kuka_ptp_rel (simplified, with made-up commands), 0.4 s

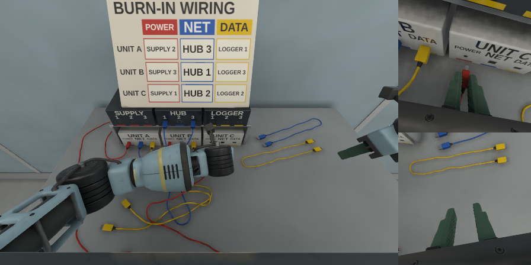R joints 95 86 -69 127 86 -78 21, 410 -384 199, 29 10 -95, 34 -94 0, 28. L joints 77 5 -83 90 14 -87 82, 536 -51 32, 67 0 -74, 0 -100 0, 11. Torso joints 453. Base. Head 0 48. Camera 164 0 547, 67 0 -74, 0 -100 0

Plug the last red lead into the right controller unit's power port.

L: PTP_REL {A1 0.52, A2 0.04, A3 0.93, A4 -2.40, A5 0.83, A6 1.89, A7 -1.47}
L: GRIP(0.0)
